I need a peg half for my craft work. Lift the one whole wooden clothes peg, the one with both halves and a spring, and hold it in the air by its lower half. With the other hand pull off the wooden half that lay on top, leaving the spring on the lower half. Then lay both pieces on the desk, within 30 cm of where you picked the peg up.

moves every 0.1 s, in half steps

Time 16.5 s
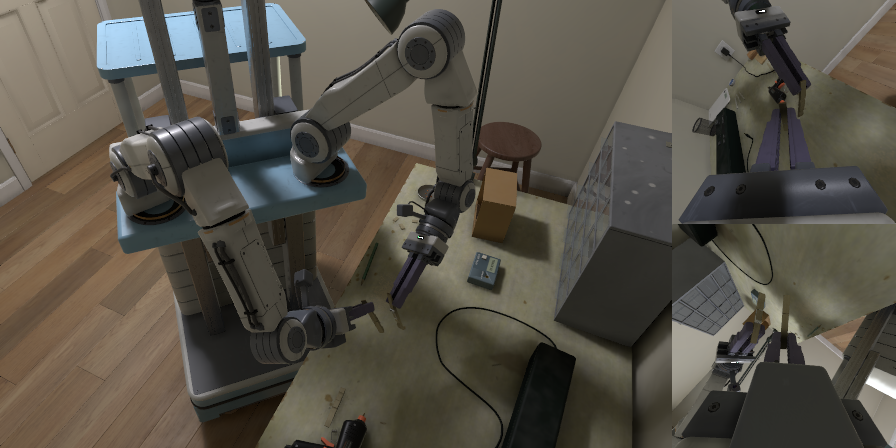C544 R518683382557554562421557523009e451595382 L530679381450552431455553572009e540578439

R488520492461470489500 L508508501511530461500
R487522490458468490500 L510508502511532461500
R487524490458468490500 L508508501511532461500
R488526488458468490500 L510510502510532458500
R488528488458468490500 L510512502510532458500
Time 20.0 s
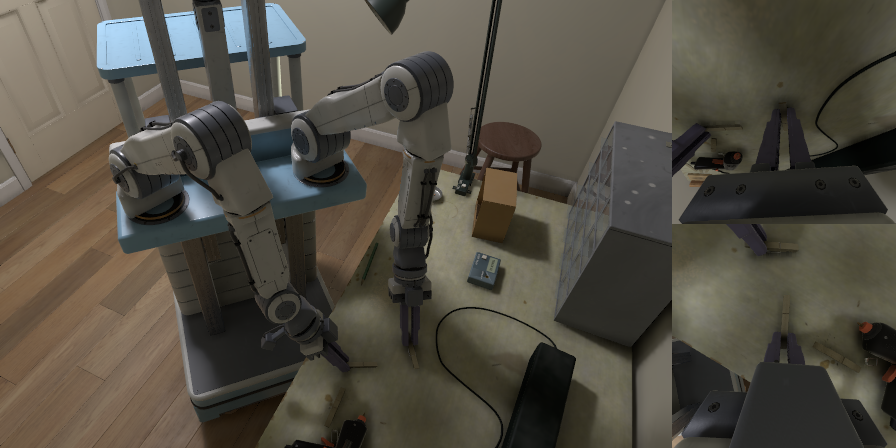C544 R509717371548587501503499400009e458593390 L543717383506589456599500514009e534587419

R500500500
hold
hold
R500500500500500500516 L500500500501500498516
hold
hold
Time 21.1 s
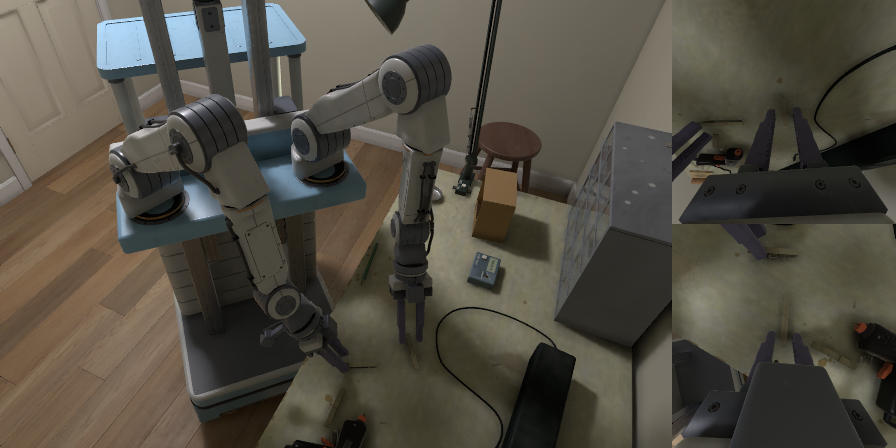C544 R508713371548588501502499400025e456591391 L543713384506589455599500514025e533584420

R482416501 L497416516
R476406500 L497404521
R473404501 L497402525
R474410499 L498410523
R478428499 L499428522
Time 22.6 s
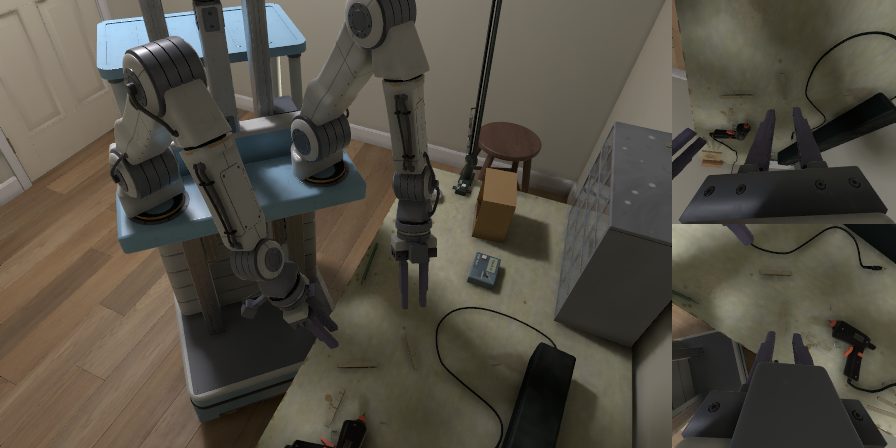C544 R503691371548588501502499400025e443575400 L543691389506589455599500514025e519566440

hold
hold
hold
hold
hold
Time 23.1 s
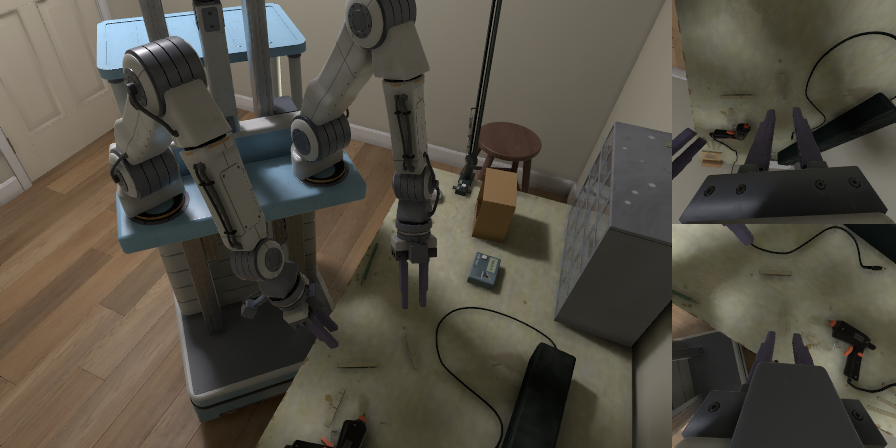C544 R503691371548588501502499400025e443575400 L543691389506589455599500514025e519566440

done
